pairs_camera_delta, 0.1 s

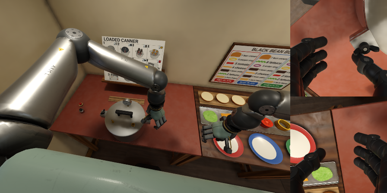R 340 209 569, 0 59 81, -98 -18 13, 45, tips 0 -30 145, 23 32 147, 0 32 147, -23 33 147. L 56 140 649, 4 63 77, -66 -57 49, 39, tips 0 31 145, 23 -26 147, 0 -26 146, -23 -26 147. Base. Camera 1589, 0 -60 -80

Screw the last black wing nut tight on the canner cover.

R: position x=+0 y=+0 z=+0 rotation rx=+0.0 ry=+0.0 rz=+0.0 grip=+1 thumb thumb_x=+0 thumb_y=+0 thumb_z=+0 index index_x=+0 index_y=+0 index_z=+0 middle middle_x=+0 middle_y=+0 middle_z=-1 ring ring_x=+0 ring_y=+1 ring_z=+0 | L: position x=-8 y=+13 z=-9 rotation rx=-0.1 ry=+0.1 rz=+0.0 grip=-4 thumb thumb_x=+0 thumb_y=-4 thumb_z=+0 index index_x=+0 index_y=+0 index_z=+0 middle middle_x=+0 middle_y=-1 middle_z=+0 ring ring_x=+0 ring_y=+0 ring_z=+0 | base forward=+0 left=+0 turn_left=+0.0
